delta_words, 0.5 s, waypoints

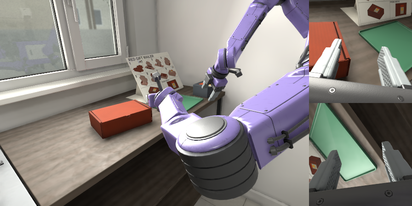R 247 263 832, -14 82 56, 23 57 -79, 67. L -6 250 742, -21 25 95, 98 0 21, 60. Base. Camera 382, -2 35 94, 100 4 0

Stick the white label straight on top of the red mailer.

R right 96 down 7 away 180 tipaway 19 ccw 8 tipright 1 close 7 L right 0 B500500500
